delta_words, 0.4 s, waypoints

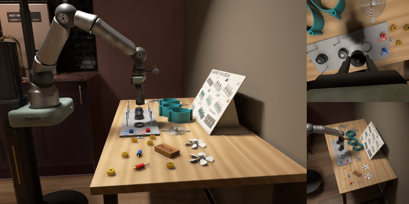R -72 232 1064, 0 100 1, -10 1 -99, 45. Camera 374, 0 23 97, 100 2 0

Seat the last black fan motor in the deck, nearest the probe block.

R left 5 down 67 near 43 cw 1 close 10
